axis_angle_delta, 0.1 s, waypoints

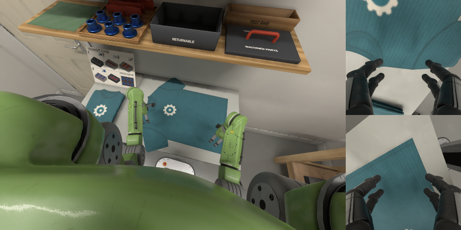R 374 -211 111, -1 1 -100, -90 44 1, 96, tips 18 -56 147, 18 55 147, -18 55 147, -18 -55 147. L 392 308 111, 0 -1 -100, -90 -44 0, 91, tips 18 55 147, 18 -52 148, -18 -52 148, -18 52 148. Base. Camera 92 17 864, 43 12 -90, 27 -96 0

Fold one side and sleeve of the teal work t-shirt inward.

right position: 0.8 -1.7 -1.1; rotation: -0.06 -0.05 1.00 7.5; gripper: 7.7; thumb: 0.0 0.5 0.0; index: 0.0 -1.0 0.0; middle: 0.0 -1.0 0.0; ring: 0.0 1.0 0.0
left position: 0.2 0.5 -1.0; rotation: 0.02 -0.05 -1.00 7.5; gripper: 9.5; thumb: 0.0 0.1 -0.1; index: 0.0 -0.3 -0.1; middle: 0.0 -0.3 -0.1; ring: 0.0 0.3 -0.1
base: -0.1 0.0 0.0
